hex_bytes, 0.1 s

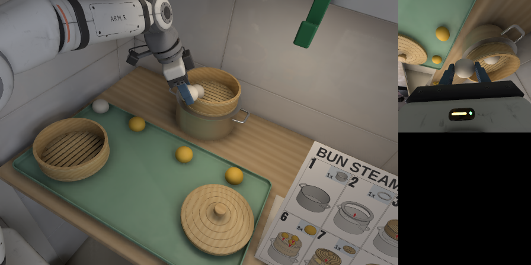R 29 451 577, 43 90 5, -12 0 99, 48. Camera 1432, 9 72 69, 99 -13 0

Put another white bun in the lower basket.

71B89086C8847DF902901
